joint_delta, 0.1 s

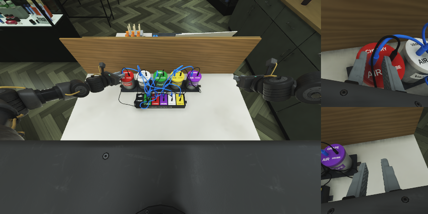R joints 73 82 -90 132 -29 -46 -72, 516 -420 266, 80 0 -59, 4 -100 6, 25. L joints 58 53 -93 98 4 -22 -104, 652 271 150, 80 -38 -47, -43 -90 1, 28. Torso joints 829. Base. Head 0 63. Camera 114 0 704, 46 0 -89, 0 -100 0

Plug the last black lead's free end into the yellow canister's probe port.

L500491501487498503501500 B500500500
